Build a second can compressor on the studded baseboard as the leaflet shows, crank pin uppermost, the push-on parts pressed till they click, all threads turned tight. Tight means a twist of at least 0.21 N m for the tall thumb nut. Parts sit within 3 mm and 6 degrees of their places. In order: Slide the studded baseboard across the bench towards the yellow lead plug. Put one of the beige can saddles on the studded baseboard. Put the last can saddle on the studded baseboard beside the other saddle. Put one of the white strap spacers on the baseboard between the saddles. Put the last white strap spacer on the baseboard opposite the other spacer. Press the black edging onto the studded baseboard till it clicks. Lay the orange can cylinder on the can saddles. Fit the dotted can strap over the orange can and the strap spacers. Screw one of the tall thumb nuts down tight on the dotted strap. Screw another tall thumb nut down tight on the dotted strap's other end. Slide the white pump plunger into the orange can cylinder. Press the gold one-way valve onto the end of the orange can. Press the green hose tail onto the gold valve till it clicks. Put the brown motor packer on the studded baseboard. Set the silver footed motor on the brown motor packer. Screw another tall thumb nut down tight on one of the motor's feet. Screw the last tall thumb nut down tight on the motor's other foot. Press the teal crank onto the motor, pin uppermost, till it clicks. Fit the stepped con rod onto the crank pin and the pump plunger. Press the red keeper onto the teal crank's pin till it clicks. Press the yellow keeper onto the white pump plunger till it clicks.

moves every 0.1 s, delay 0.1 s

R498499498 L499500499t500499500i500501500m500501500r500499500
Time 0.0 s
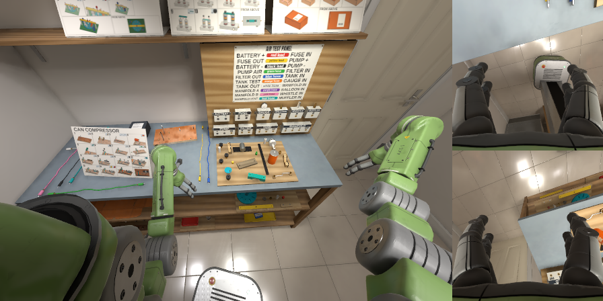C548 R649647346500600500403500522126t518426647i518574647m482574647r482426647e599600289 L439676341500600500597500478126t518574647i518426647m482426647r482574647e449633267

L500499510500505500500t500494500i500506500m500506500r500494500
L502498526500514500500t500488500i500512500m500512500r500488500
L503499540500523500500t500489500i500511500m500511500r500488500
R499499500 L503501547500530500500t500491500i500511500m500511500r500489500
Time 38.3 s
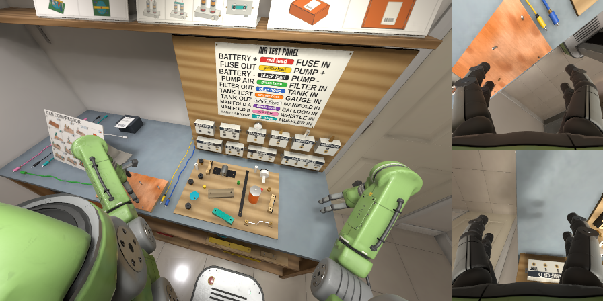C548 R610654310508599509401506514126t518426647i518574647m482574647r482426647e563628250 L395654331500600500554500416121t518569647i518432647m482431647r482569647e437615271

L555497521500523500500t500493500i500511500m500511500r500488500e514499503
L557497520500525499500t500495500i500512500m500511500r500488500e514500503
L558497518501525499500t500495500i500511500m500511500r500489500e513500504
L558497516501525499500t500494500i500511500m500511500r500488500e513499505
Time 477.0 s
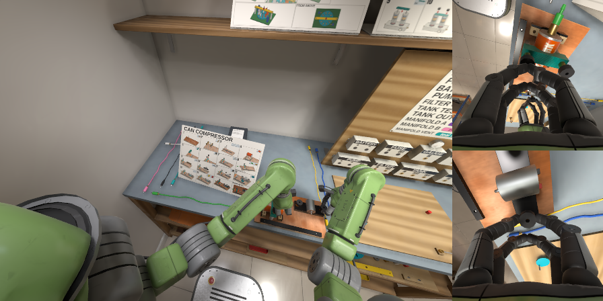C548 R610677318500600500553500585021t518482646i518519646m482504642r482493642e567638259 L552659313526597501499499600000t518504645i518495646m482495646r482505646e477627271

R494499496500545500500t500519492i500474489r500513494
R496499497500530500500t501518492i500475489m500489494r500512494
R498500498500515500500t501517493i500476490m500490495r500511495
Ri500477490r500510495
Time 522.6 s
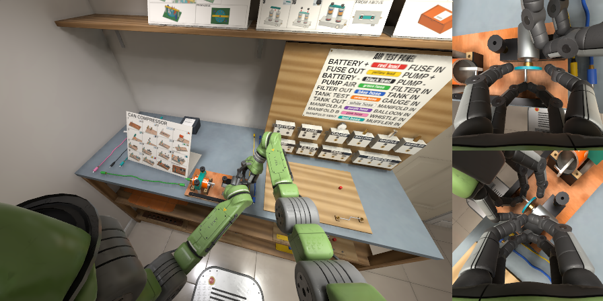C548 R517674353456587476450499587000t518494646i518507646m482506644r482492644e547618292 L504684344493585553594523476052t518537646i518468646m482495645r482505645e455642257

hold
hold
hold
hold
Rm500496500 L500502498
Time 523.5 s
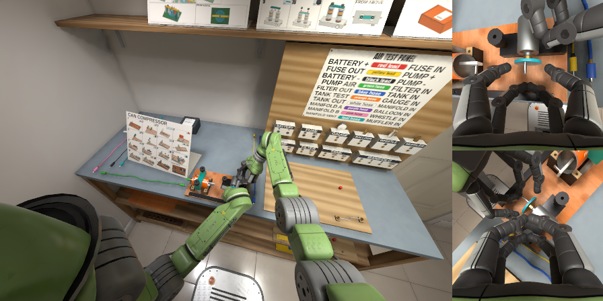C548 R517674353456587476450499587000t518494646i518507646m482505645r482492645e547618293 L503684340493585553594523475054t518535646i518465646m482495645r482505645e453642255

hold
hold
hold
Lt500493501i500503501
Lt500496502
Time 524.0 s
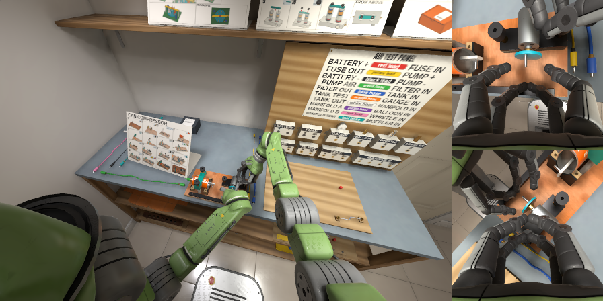C548 R517674353456587476450499587000t518494646i518507646m482505645r482492645e547618293 L502684338493585553594523476054t518535646i518465646m482495645r482505645e452641254

Lt500496502i500503501
Lt500495501i500503501
Lt500493501i500503501
Lt500492500i500503501
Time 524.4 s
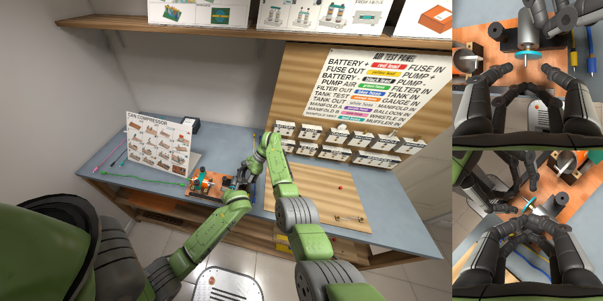C548 R517674353456587476450499587000t518494646i518507646m482505645r482492645e547618293 L502684338493585553594523476044t518529648i518468647m482495645r482505645e452641254

Lt500492500i500503501
Lt500491499i500504501
Lt500491499i500504501
Lt500491498i500505500
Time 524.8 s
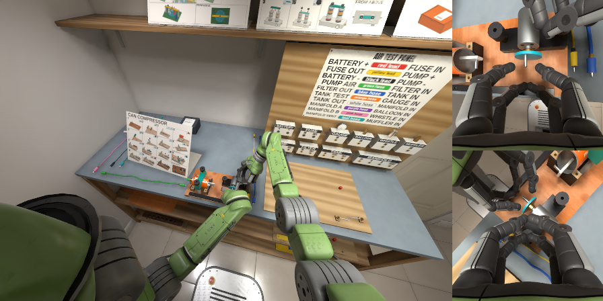C548 R517674353456587476450499587000t518494646i518507646m482505645r482492645e547618293 L502684338493585553594523476030t518518648i518472649m482495645r482505645e452641254

Lt500493499i500506500
Li500506499
Lt500497499i500509497m500500501r500500501
L501501503t500495499i500511497
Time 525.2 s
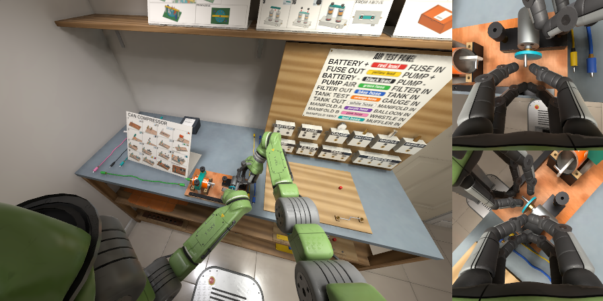C548 R517674353456587476450499587000t518494646i518507646m482505645r482492645e547618293 L502684338493585553594523476014t518509647i518478649m482495645r482505645e452641254

Lt500496500i500509499
L502501503
L502501505i500505500
L502502506i500506500m500502500r500498500
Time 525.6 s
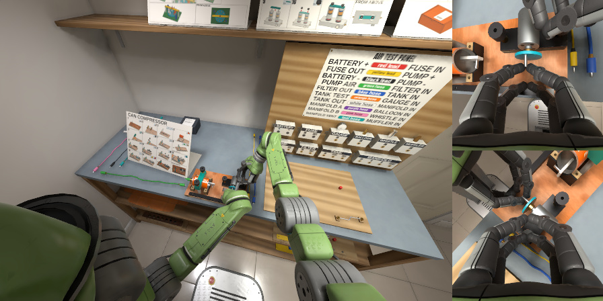C548 R517674353456587476450499587000t518494646i518507646m482505645r482492645e547618293 L502684338493585553594523476000t518504647i518488647m482493647r482507647e452641254

L502502507i500506500
L503502510t500497499i500504498m500505498r500495498
L504501514t500495498i500506497m500507497r500493497
L503502514t500496498i500504497m500506497r500494497
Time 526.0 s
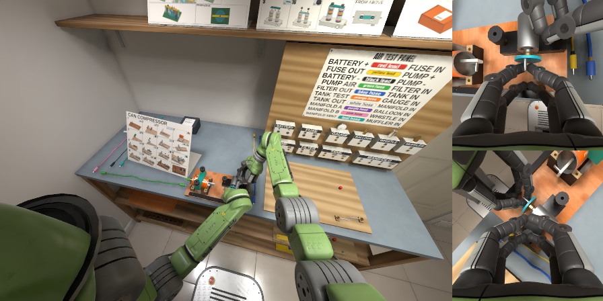C548 R517674353456587476450499587000t518494646i518507646m482505645r482492645e547618293 L503684340493585553594523476000t518505647i518492648m482493647r482507647e453641255

L504501515t500492496i500511495m500513494r500487494
L505501516t501482490i500525487m500526485r500474485
R503521499 L506500518t501473483i500536476m500537473r500463473
R502521499 Lt501474483i500536476m500537473r500463473
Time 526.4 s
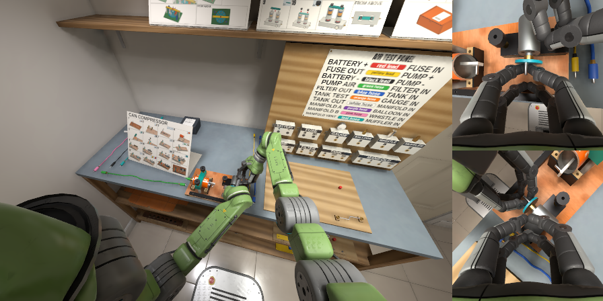C547 R518674354457587477450498586000t518494646i518507646m482506645r482495644e547618294 L503684343492585552594523476000t518503646i518493645m482495646r482505646e455642258

R501522497m500496500r500502501
Ri500497498m500497500 L505500506
Rr500501501 L504500502
Rm500498500 L502500498
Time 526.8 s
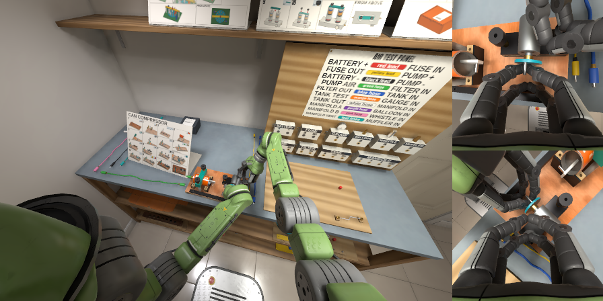C548 R518674354457587477450498587000t518494646i518507646m482506644r482496643e547618293 L503684344492585552594523476000t518502646i518492645m482495646r482505646e455642258

Rr500501502 L500501495
R502522496m500500501r500501502
L500501500
R502521497m500500501r500500502
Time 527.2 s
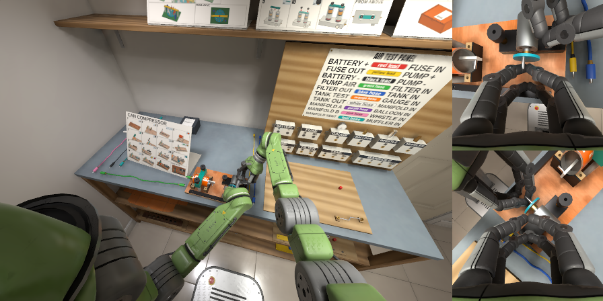C548 R517674353456587477450498587000t518494646i518508646m482506643r482495642e546618292 L503684341493585553594523476000t518502646i518493645m482495646r482505646e453641255

R502520497m500500501r500499502
Rm500501501
Rm500501502
Rm500502502r500499503 Lt500481488i500529483m500529481r500471481
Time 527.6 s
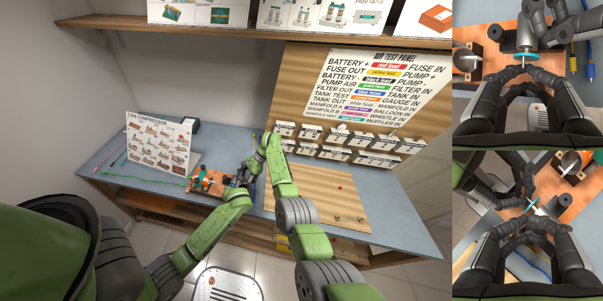C548 R517674353457587476450498587000t518494646i518508646m482506642r482494642e546618292 L503684341493585553594523476000t518502646i518493645m482495646r482505646e453641255

Lt500488493i500520490m500520488r500480488
L500502501t500495496i500510495m500510494r500490494
Rr500498503 Lt500500499i500502499m500502498r500498498
R502520496 Lt500500498i500501499
Lt500499499
hold
R503511496t500501499i500497499m500503503r500497504 L500500499m500503499r500497499
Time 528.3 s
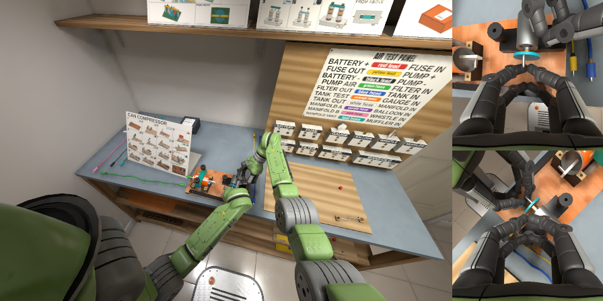C548 R517675353457587477450498587000t518494646i518508646m482506642r482494641e546618292 L503684340493585553594523476000t518505645i518492645m482494646r482506646e453641255

R503496496t500497500i500501500m500508504r500492505 L498497492
R502475497t500492500i500506501m500512504r500486505 L497491488
R501451498t500492501i500507501m500512503r500485504 L498483488
R512446496501500499500m500506502r500492502 L499474491
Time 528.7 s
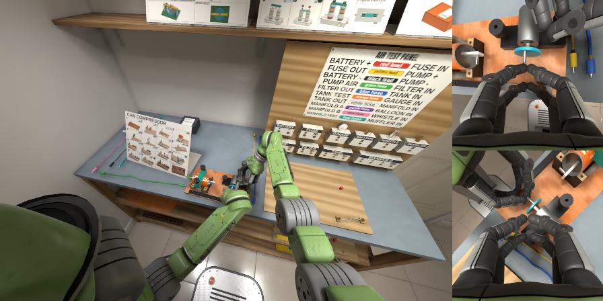C548 R517670350457586475450500586002t518491646i518509646m482513645r482488645e546617289 L502682336493585552594523475000t518505646i518492645m482493646r482507646e450641250

R533461492503499496500t500498500i500502500m500501500r500498500 L500467497
R551480491505499493500m500498500r500502500 L505465511499500500500
R562492492506499491500t500501500m500497500r500503500 L512466529497502501500i500503499
R566499493507498489500r500503500 L508470543495503502500t500497499
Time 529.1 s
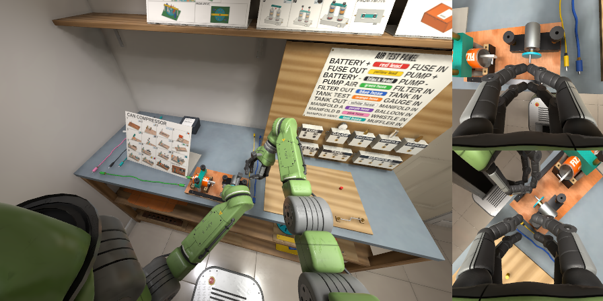C548 R529654350461590479449498586012t518486646i518514647m482518647r482482646e551609286 L502670336494585552594522475000t518505646i518492645m482493646r482507646e453638253

R566502492508497488500m500498500 L494474548494504503500
R564502491509498487500m500498500r500502500 L476479547494506503500
R563502490510498486500 L463483542493506502500
R563503489510498486500 L453489535493506502500
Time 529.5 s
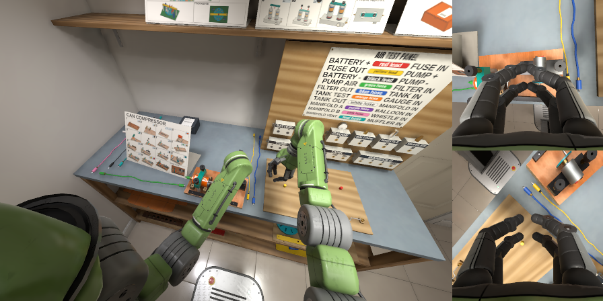C548 R555655346476597490446496584011t518487647i518514647m482516647r482484647e556608277 L499659355493589545592523467000t518505646i518492645m482493646r482507646e462633268

R563504489510497486500i500499500m500499500r500501500e511501481 L449492530494506502500e494495528
R563505490509497485500m500499500r500501500e510501481 L446495525494506502500
R564506491509498485500r500501500e509508483 L444495520493506502500
R564508491509499486500m500499500r500501500e510517486 L442498512493506502500e492495513
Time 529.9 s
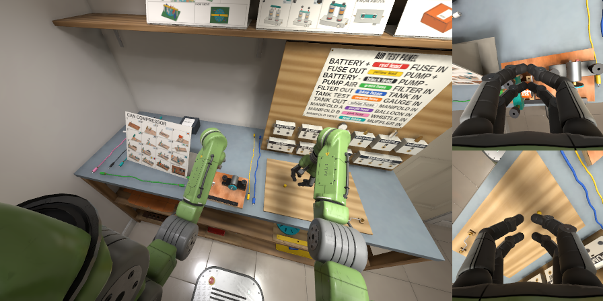C548 R583657343495600504442494581011t518487647i518513647m482514647r482486647e561611270 L479655369495593536588522457000t518505646i518492645m482493646r482507646e461630280

R564509491509498486500m500499500r500501500 L440498506493507502500e482491511
R563510490508498487500e506509493 L440499498493507502500e482493508
R562511490508499488500 L441499492493506502500r500496498e481495505
R555514491507499489500 L443502484493506502500m500504498e482498500
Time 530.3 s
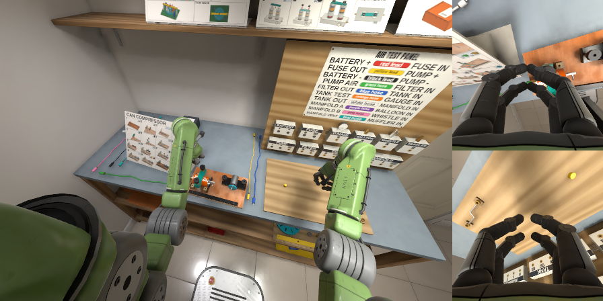C548 R610660340513598516439495579010t518487647i518513647m482513647r482487647e566616264 L454654371496596526582518446000t518505646i518492645m482493646r482507646e453626285

R543517493505499491500 L445503477493506502500
R528513495503500494500 L450505471493506501500
L456507466494505501500
R504501498 L466508464495504501500
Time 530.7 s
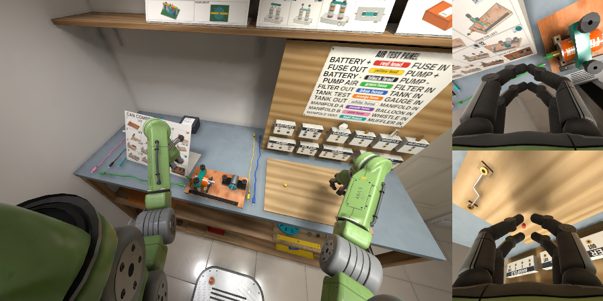C548 R628666338523595523437497578010t518487647i518513647m482513647r482487647e570620262 L431655363497599517576514437000t518505646i518492645m482494646r482506646e446625283

L478510465496503501500
L489508474497502501500
L496504487
Lm500503499r500497499
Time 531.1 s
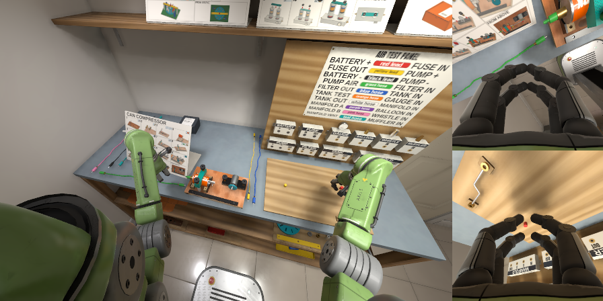C548 R629666338524594523438497578010t518487647i518513647m482513647r482487647e570620262 L421659349497599512573511432000t518505646i518492645m482494646r482506646e445627274

hold
L500500499
hold
hold
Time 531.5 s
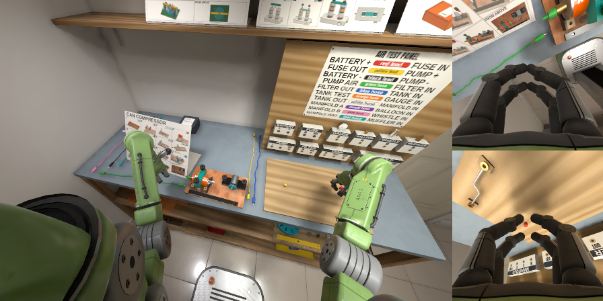C548 R629666338524594523438497578010t518487647i518513647m482513647r482487647e570620261 L421659349496599511573511432000t518505646i518492645m482493646r482507646e444626273

hold
R500499498 L499499498
L499498497
R499499498 L499498496
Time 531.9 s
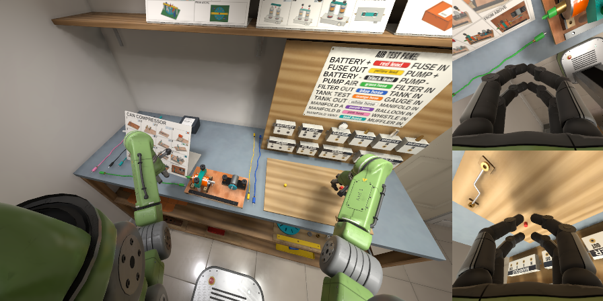C548 R629666338524594523438497578010t518487647i518513647m482513647r482487647e570620261 L421659348496599511573511432000t518505646i518492645m482493646r482507646e444626273

hold
hold
R500500499
hold
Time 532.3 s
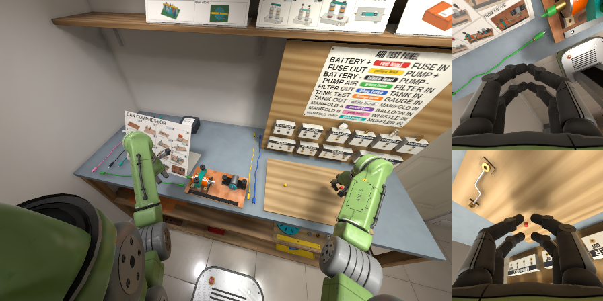C548 R629666338525594523438497578010t518487647i518513647m482513647r482487647e570620261 L421658348496599511573511432000t518505646i518492645m482493646r482507646e445626273

B495496500
B484486500
B472476500
L504495493501500500500 B464468499
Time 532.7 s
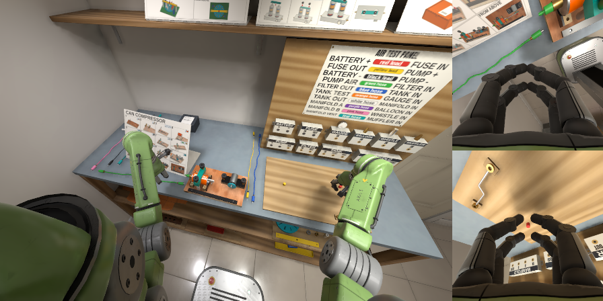C548 R630666336525594522438498578010t518487647i518513647m482513647r482487647e571620259 L421660346496599510573510432000t518505646i518492645m482493646r482507646e445626271

B460465499
B463467499
B471474500
Lm500504498 B483485500
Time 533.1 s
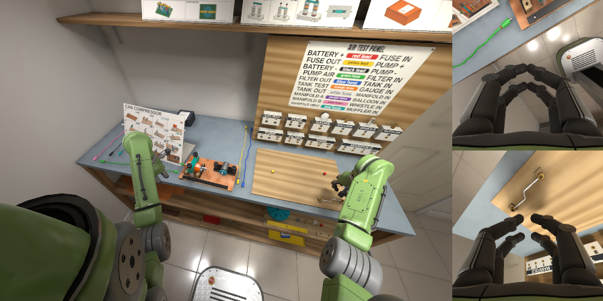C548 R629666339524594524438496578010t518487647i518513647m482513647r482487647e567621266 L420657349496599512573511433000t518505646i518492645m482493646r482507646e442626277

Lr500496498
hold
Lm500504499r500496499
hold
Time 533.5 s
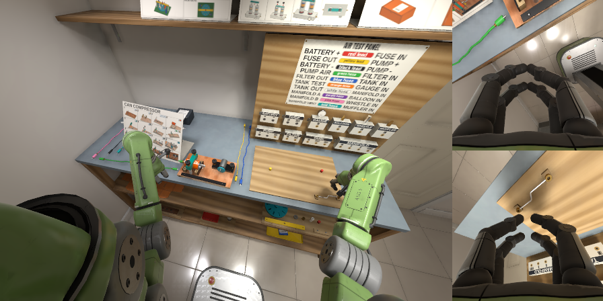C548 R629666338525594523438497578010t518487647i518513647m482513647r482487647e570620261 L420659348497599511573510432000t518505646i518492645m482494646r482506646e445626273

L503496494
hold
Lr500496498
hold
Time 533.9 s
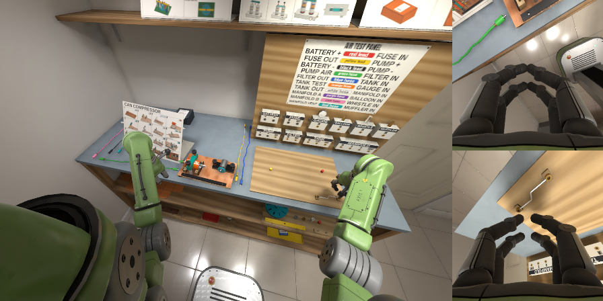C548 R629666338524594523438497578010t518487647i518513647m482513647r482487647e569620262 L421658348496599511573511432000t518505646i518492645m482494646r482506646e444626273

hold
hold
R499508502
R499517503501499500500
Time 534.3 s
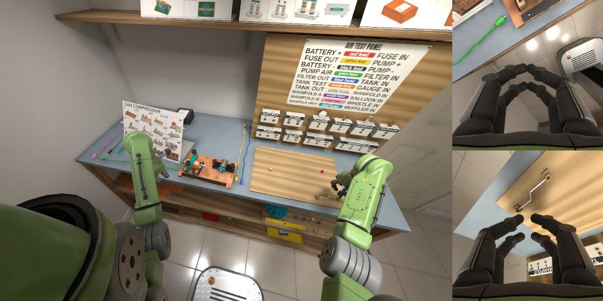C548 R629666338525594523438497578010t518487647i518513647m482513647r482487647e570620261 L421659348496599511573510432000t518505646i518492645m482494646r482506646e445626272

R499520504502498500500
R499516504 Lm500503498
R499509502
R499503501501500500500
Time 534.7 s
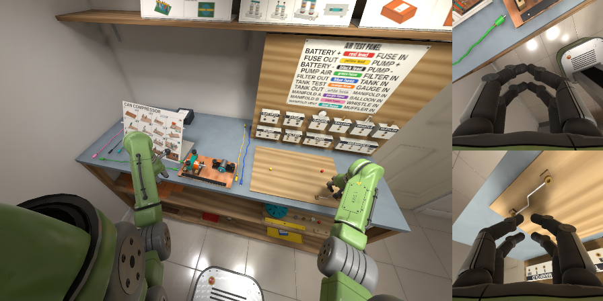C548 R629674340524594525436496577010t518487647i518513647m482513647r482487647e570623262 L421658348496599511573510432000t518505646i518492645m482493646r482506646e444626273

R499499500
Lr500497499
R499500498501500499500
R496504495506500494500
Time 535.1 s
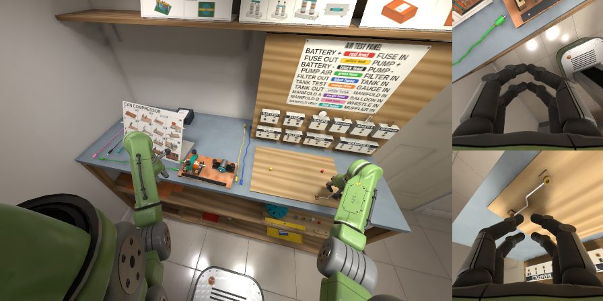C548 R629674341524594526436495577010t518487647i518513647m482513647r482487647e570623261 L421659348496599511573510432000t518505646i518492645m482493646r482506646e445626273

R492509491512499489500
R489513489518499484500
R489515489521499480500
R492517493520499482500
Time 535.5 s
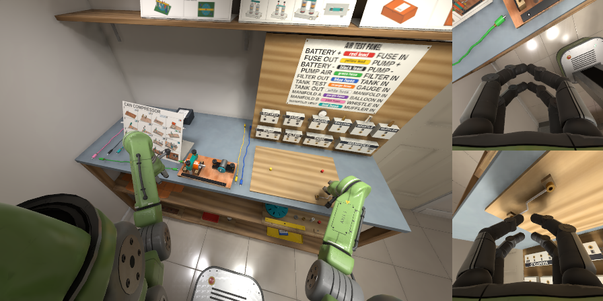C548 R626678338539582542435492575010t518487647i518513647m482513647r482487647e561632250 L421658348496599511573510432000t518505646i518492645m482493646r482506646e444626273

R497517499517499486500
R503515505510500491500
R507512508504500496500
R506506506 Lm500504499
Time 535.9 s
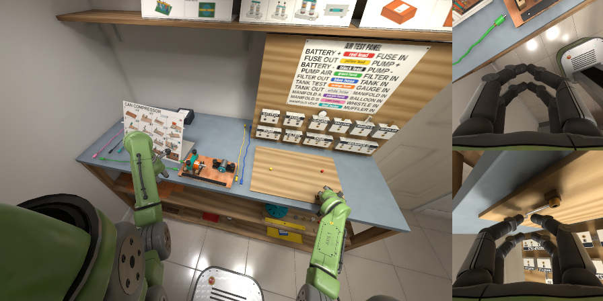C548 R626684339552564556433490573010t518487647i518513647m482513647r482487647e553640238 L421659348496599511573510432000t518505646i518492645m482493646r482506646e445626274

hold
hold
hold
Rt500503500i500497500m500497500r500503500
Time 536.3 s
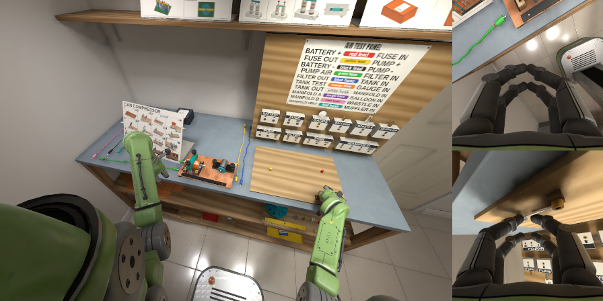C548 R627686340552564557432490573010t518487647i518513647m482513647r482487647e553640239 L421659348496599511573510432000t518505646i518492645m482493646r482506646e445626273

Rt500505500i500495500m500495500r500505500
Rt500505500i500495500m500495500r500505500
Rt500505500i500495500m500495500r500505500
Rt500501500i500498500m500495500r500505500
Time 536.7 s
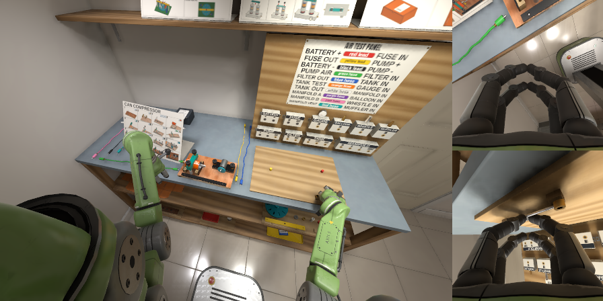C548 R627686340552564557432490573002t518491647i518509647m482509647r482491647e553640239 L421659348496599511573510432000t518505646i518492645m482493646r482506646e445626273

Rt500503498i500495498m500496498r500503498
Rt500506497i500491495m500492496r500507496
Rm500493496
Rt500506498i500491497m500493497r500507497
Ri500492497
